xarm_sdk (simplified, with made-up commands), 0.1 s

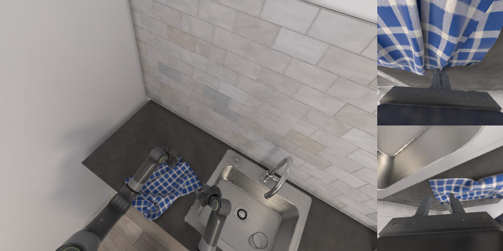R 627 43 244, 29 60 -74, -90 44 0, 46. L 707 256 201, 51 -18 -84, 32 95 -1, 2. Camera 313 -25 1267, 49 28 -83, 56 -83 6
right.set_servo_cartesian([626.8, 43.1, 243.7, 179.7, 42.0, -116.2])
right.set_gripper_position(356)
left.set_servo_cartesian([706.7, 256.4, 200.5, -179.6, 32.7, 161.5])
left.set_gripper_position(18)

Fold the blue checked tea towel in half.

right.set_servo_cartesian([625.7, 42.9, 244.5, 179.8, 42.0, -116.2])
left.set_servo_cartesian([700.1, 275.7, 214.3, -179.5, 32.7, 169.6])
left.set_gripper_position(0)
